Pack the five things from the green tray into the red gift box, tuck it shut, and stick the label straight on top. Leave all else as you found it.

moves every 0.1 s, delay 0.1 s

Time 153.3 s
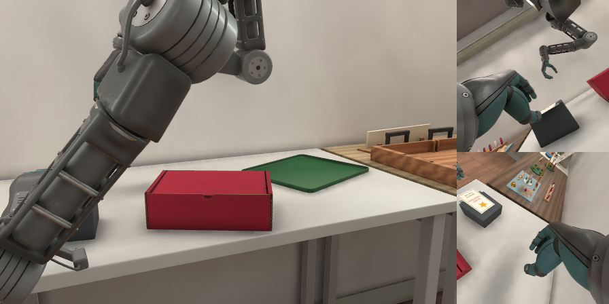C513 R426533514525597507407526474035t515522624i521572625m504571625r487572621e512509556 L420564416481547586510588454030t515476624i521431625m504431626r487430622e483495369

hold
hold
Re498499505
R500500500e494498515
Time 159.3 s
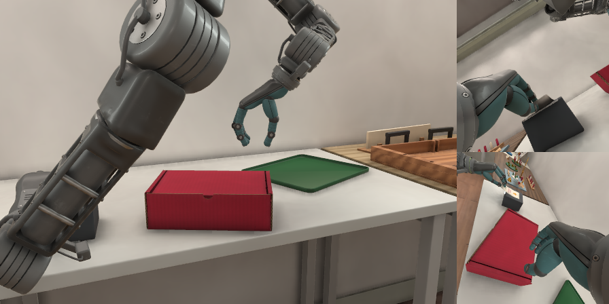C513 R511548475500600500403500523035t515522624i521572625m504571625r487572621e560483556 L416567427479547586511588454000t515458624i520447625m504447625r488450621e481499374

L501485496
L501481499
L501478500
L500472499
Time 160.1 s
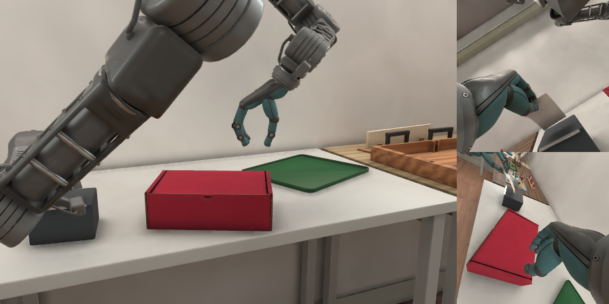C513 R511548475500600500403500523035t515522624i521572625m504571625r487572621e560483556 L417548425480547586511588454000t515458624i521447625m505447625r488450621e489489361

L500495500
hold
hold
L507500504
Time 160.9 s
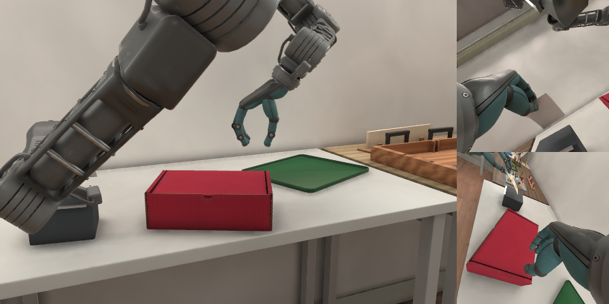C513 R511548475500600500403500523035t515522624i521572625m504571625r487572621e560483556 L425546430482546587509589455000t515458624i521447625m505447625r488450621e493487358

L545500526501506501500
L546499527502506501500
L546499528502506501500
L546499528502506501500
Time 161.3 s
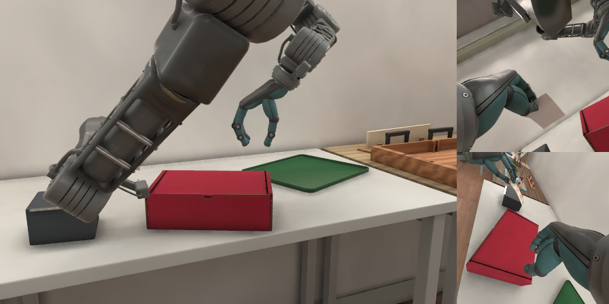C513 R511548475500600500403500523035t515522624i521572625m504571625r487572621e560483556 L444546442488544589504590456000t515458624i521447625m505447625r488450621e500485357

L546500528501507501500
L546500527501506501500e516500505
L546500527501506501500e516501506
L547499527501506501500e515502506
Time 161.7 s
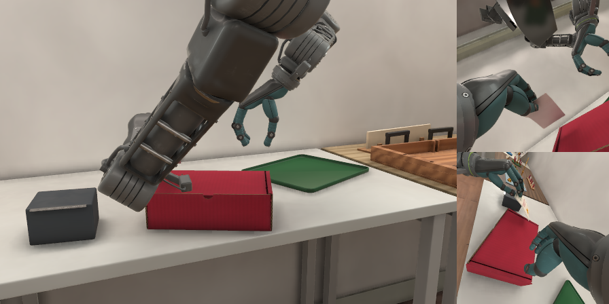C513 R511548475500600500403500523035t515522624i521572625m504571625r487572621e560483556 L463546453495543590499590457000t515458624i521447625m505447625r488450621e506485359

L545499527501507501500
L542499525501506501500
L537500523501505501500
L526506516501504500500
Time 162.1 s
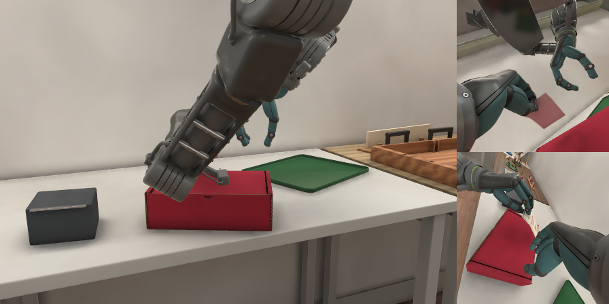C513 R511548475500600500403500523035t515522624i521572625m504571625r487572621e560483556 L481545465502541591494591459000t515458624i521447625m505447625r488450621e512485361

L514511508
L505514498
R499501500 L501514489
R493503500 L499514485
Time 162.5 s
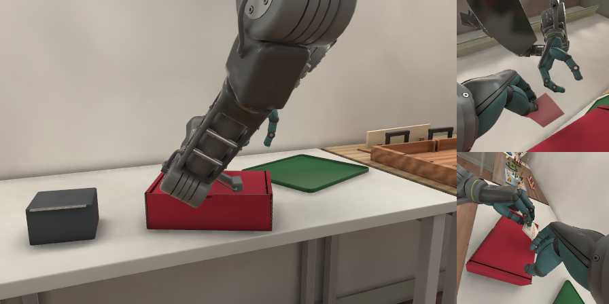C513 R511548475500600500403500523035t515522624i521572625m504571625r487572621e560483556 L487550467505541591493591460000t515458624i521447625m505447625r488450621e513488365

R484505501 L498515486
R472507502 L498516488t500491497
R463510503 L499517489
R460513501 L499518490
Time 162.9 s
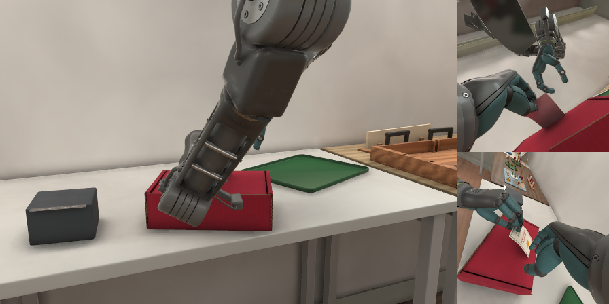C513 R504551475500600500403500523035t515522624i521572625m504571625r487572621e558485555 L487556461505541591493591460000t515458624i521447625m505447625r488450621e512489366

R463515499 L499518491
R472516496 L499517493
R480516494 L500515495
R487515493 L500509498
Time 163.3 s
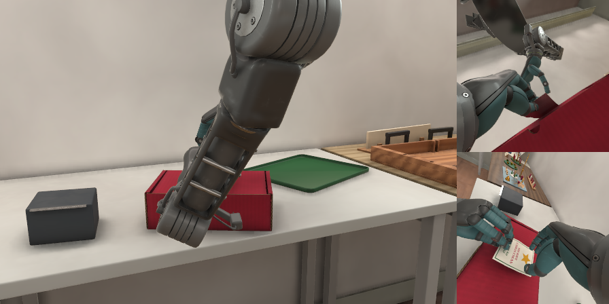C513 R490557474500600500403500523035t515522624i521572625m504571625r487572621e553491551 L486563458505540591493591460000t515458624i521447625m505447625r488450621e510492368

R490513494
R496508496 L500501500
hold
L500500500
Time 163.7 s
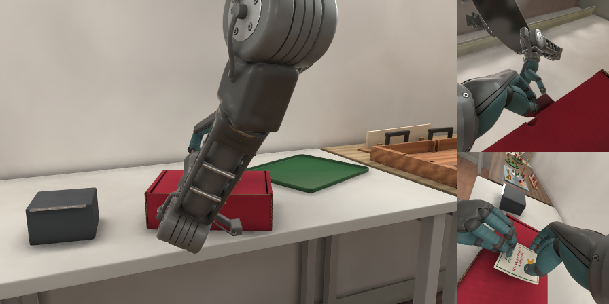C513 R487562472500600500403500523035t515522624i521572625m504571625r487572621e550494548 L486565457505541591493591460000t515458624i521447625m505447625r488450621e510493370

hold
R500500499
R500505497
R501509494
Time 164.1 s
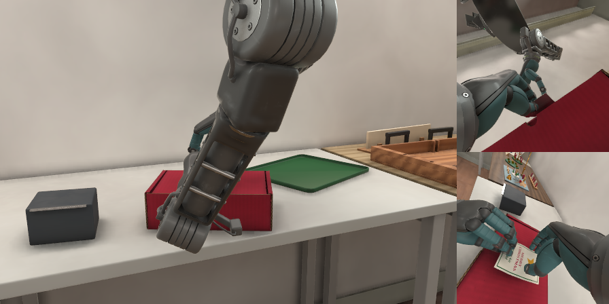C513 R487562472500600500403500523035t515522624i521572625m504571625r487572621e550494547 L486565457505541591493591460000t515458624i521447625m505447625r488450621e510493370

R501512494
R501512495
R501512497
R500511498
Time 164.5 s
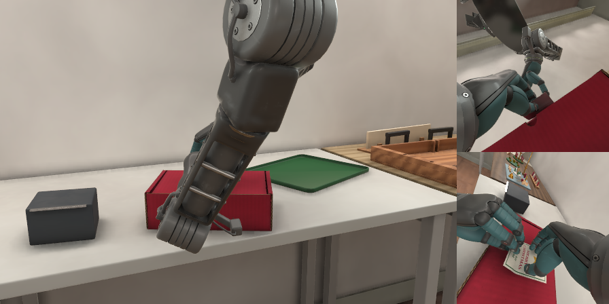C513 R487566469500600500403500523035t515522624i521572625m504571625r487572621e549495545 L486565457505541591493591460000t515459624i521447625m505447625r488450621e510493370

hold
R501506500
R501504500
R501503500t502501500
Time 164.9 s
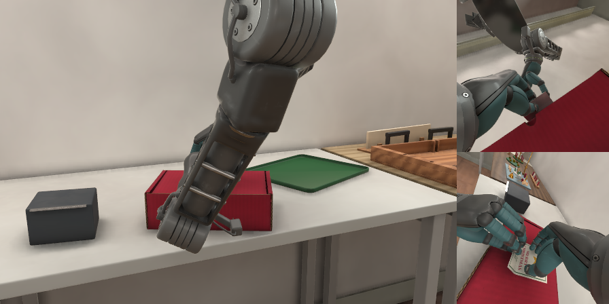C513 R487567469500600500403500523035t514522624i520571625m504571625r487572621e548495544 L486565458505541591493591460000t515459624i521447625m505447625r488449622e510494370

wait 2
Ri501500500
Ri501500501 Li500504498r500503499
Rm501501501
hold
Lt500493497i500503499m500503499
R501503500m500501500 L500499499t500497499i500501500m500501500r500501500
Rt499500500 Lt500501500i500499500m500499500r500499500
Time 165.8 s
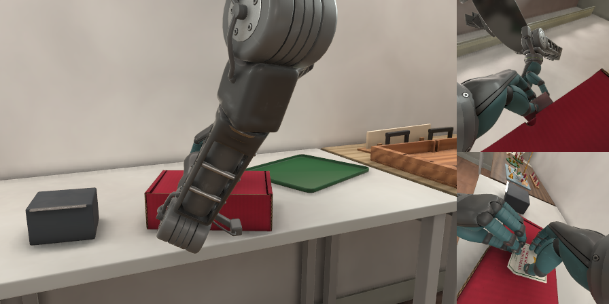C513 R487567469499600500403500523034t516522624i521571626m505571625r487572621e548495544 L486565457505541591493591460000t515460624i521447625m505447625r487450622e510493370

Ri500501500 L500499499t500503500i500497500m500496500r500496500
Lt500505500i500495500m500494500r500495500
Rm499500500 Lt500506499i500495500m500494500r500491500
R501503500 Lt500505499i500496500m500496500r500492500
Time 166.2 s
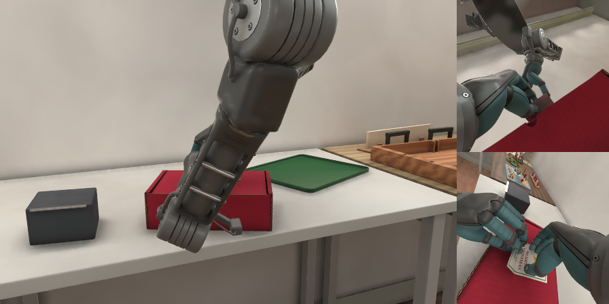C513 R487567469500600500403500523034t515522624i521571626m505572625r487572621e548495545 L486565457505541591493591460005t515464625i521444625m504444625r487446622e510493370

Lt500504499
R501504501i500501500 Lt500502500i500499501m500499500r500498500
Rm500500501 L500499500i500499501
R501503501 L500498501
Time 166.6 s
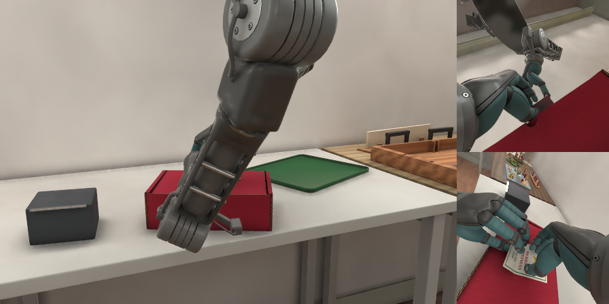C513 R487567469500600500403500523034t515522624i521571626m504572625r487572621e548495545 L486565457505541591493591460014t515469624i521440625m504440625r487438622e510493370

L500496501501500500500t500499500
L501495502503500500500
R501504501t501500501 L501493502506500500500t500498500
L501492503508501499500t500497500
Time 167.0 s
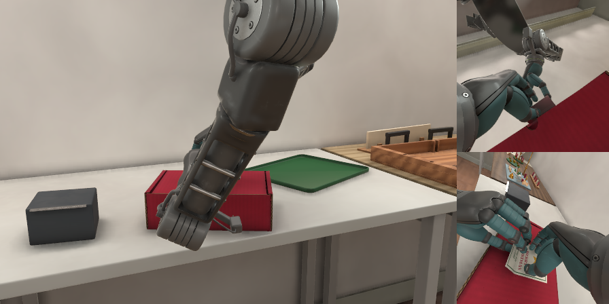C513 R487567469500600500403500523034t515522624i521571625m504571625r487572621e548495545 L486563458505539592493592461016t515471624i521439626m504440625r487438622e510493370

L500492503509501499500t500495500
R501503501 L500494503509501499500t500492499
Rt501500500i500499500 L501495504510500499500t500490498
L500496505509500499500t501487497
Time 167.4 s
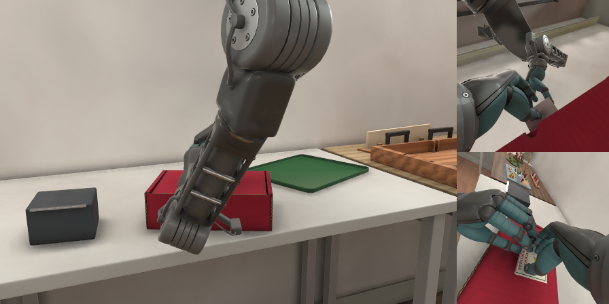C513 R487567469500600500403500523034t515523625i521572626m504571625r487572621e548495545 L486560460506528596494596472021t515475626i521439626m504440625r487438622e509496373

L500497505508500500500t501485497
L500498504506501500500t501489498
R501504500 Lt500501500
Lt499504501
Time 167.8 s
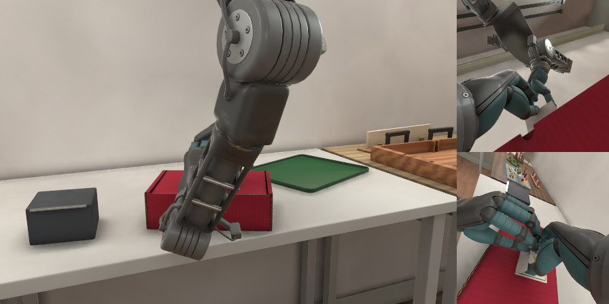C513 R487567469500600500403500523034t515522625i521571626m504571625r487572621e548495545 L486559461506517598494598484008t516463624i521439626m504440625r487438622e508499378

Rt500500499
hold
R501503501 L500500499t500501500
Ri500501500m501501501 L500500494
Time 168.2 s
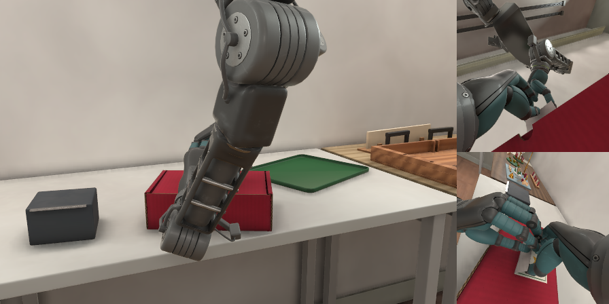C513 R487567469500600500403500523034t515522624i521571625m504571625r487572621e548495544 L486558462507516598494599485012t515466624i521439626m504440625r487438622e507500379

Rm501502501 L500499488
R501503500 L499498483
R501502500 L499496480t500506500i500495500m500494500r500495500
R501497501 L498492475t500518500i500483500m500485500r500483500
